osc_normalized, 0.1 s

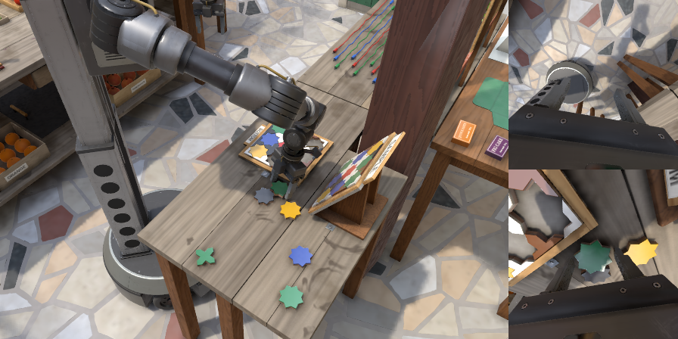R 440 -307 825, -22 -8 -97, 36 -93 0, 72. L 319 379 983, 0 0 -100, 95 -30 0, 80. Base. Camera 192 -1136 1879, 13 65 -75, 98 -19 0

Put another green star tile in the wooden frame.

[0.000, 0.000, 0.000, 0.000, 0.000, 0.000, 0.13, 0.000, 0.000, 0.000, 0.000, 0.000, 0.000, -0.45, 0.000, 0.000, 0.000]
